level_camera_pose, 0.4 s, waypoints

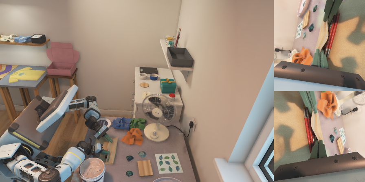R -140 1094 944, 76 56 33, 59 -81 -1, 2. L -132 1094 1058, 74 55 -38, -59 81 2, 2. Base. Camera 1129, 3 52 86, 100 -6 0
R465773486576556533559419499002 L467774514574555462441581502002 B500500500

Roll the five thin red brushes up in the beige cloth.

R465773486576556533559419499011 L467773514574555462441581502011
